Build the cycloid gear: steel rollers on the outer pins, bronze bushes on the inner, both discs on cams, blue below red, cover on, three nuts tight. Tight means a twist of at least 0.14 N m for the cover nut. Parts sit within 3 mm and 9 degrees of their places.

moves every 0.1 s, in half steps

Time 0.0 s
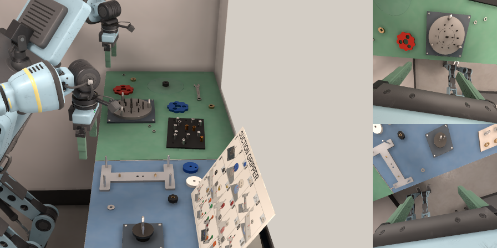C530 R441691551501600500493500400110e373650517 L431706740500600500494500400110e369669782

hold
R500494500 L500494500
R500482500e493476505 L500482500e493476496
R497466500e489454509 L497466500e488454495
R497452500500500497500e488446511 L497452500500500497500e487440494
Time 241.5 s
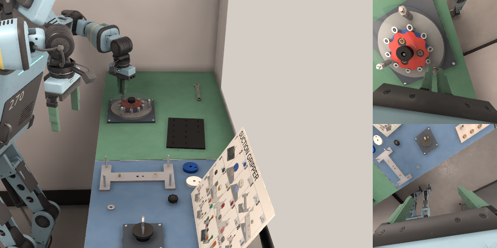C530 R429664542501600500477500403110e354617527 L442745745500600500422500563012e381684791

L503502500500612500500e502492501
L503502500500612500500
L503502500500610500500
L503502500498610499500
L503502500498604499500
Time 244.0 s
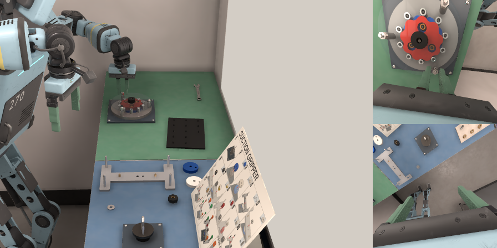C530 R429664542501600500477500403110e354617527 L442746745500600500400500491020e381685791

L500500500500386500500e500500500
L500500500500384500500
L500500500500384500500
L500502500500384500500e499500502
L500500500500386500500
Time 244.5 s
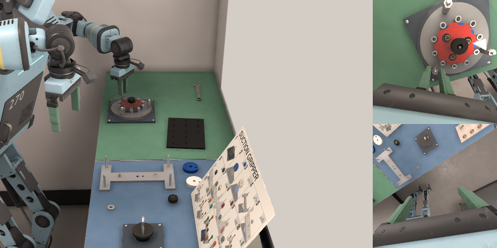C530 R429665542501600500477500403110e354617527 L442746745500600500463500407020e381685791

L500500500500386500500
L500500500498386499500
L500500500498386499500
L500500500500386500500e500500500
L500500500500384500500
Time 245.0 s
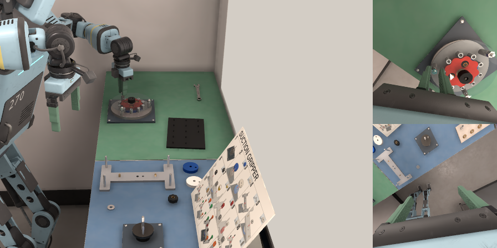C530 R429664542501600500477500403110e354617527 L442746745500600500565500424020e381686791

L500500500500386500500
L500500500500386500500e500502500
L500500500500394500480
L500500500500434500500
hold
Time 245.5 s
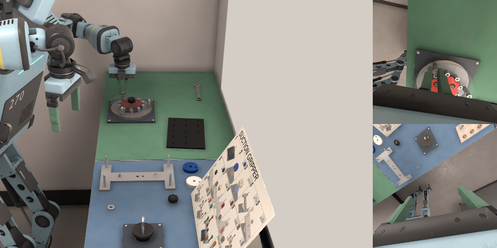C530 R429664542501600500477500403110e354617527 L442746745500600500600500507012e380687791

L502500501498496499500
L502500501500508500500
L503500500500548500500
L503500500500592500500
L503500500500612500500
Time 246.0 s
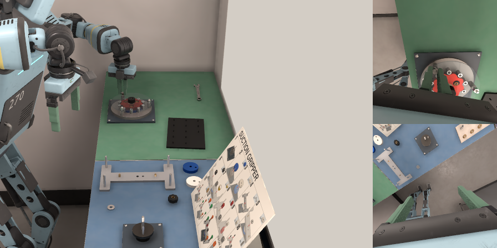C530 R429664542501600500477500403110e354617527 L442746745499600500596501474012e381687791

L503500500500616500500e500492503
L503500500498616499500
L503500500498618499500
L503500500500616500500e500492503
L503500500501616498500
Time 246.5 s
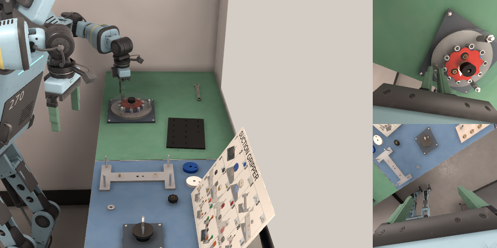C530 R429664542501600500477500403110e354617527 L442746745499600500522500402012e381686791

L503500500500616500500
L503500500500616500500
L503500500498616499500e499492502
L503500500498616499500
L503500500500616500500
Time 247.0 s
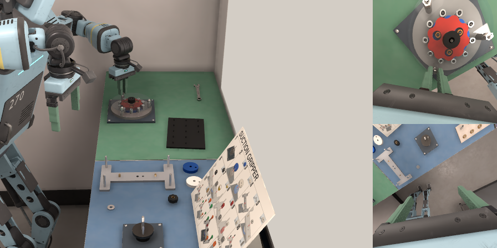C530 R429664542501600500477500403110e354617527 L442746745500600500424499435012e381684791

L501500498501618498500
L501500498501616498500
L501500498500616500500
L501500498500616500500
L501500498500616500500e502492501
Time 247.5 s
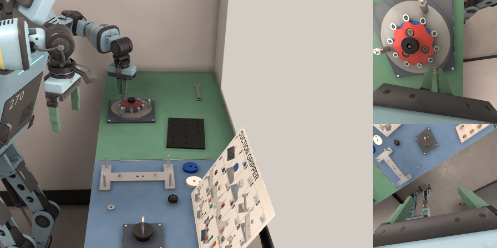C530 R429664542501600500477500403110e354617527 L442746745500600501408500539012e381684791

L501500498500614500500
L501500498500614500500
L501500498499614502500
L501500498499614502500
L501500498500614500500
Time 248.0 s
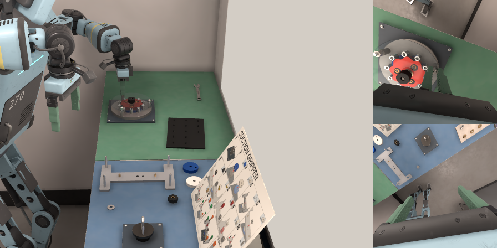C530 R429664542501600500477500403110e354617527 L442746745500600500481500598012e381683791

L501500498500608500500e502494501
L501500498498566499500
L501500498498522499500
hold
hold
